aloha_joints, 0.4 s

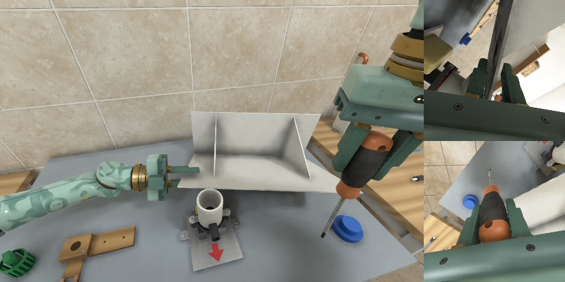R joints 133 43 -86 118 -102 125 -134, 388 -162 309, 0 0 -100, 20 98 0, 33. L joints 55 56 -65 106 -32 34 11, 503 99 111, 25 -96 -9, 47 4 88, 22. Torso joints 241. Base. Head 8 39. Camera 194 11 487, 77 10 -63, 13 -99 0
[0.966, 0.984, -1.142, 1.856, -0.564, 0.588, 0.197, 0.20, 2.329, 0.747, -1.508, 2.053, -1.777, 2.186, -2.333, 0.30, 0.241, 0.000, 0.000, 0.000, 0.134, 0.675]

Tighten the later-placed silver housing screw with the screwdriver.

[0.973, 0.980, -1.147, 1.855, -0.566, 0.582, 0.205, 0.00, 2.329, 0.747, -1.508, 2.052, -1.777, 2.186, -2.333, 0.00, 0.241, 0.000, 0.000, 0.000, 0.133, 0.675]
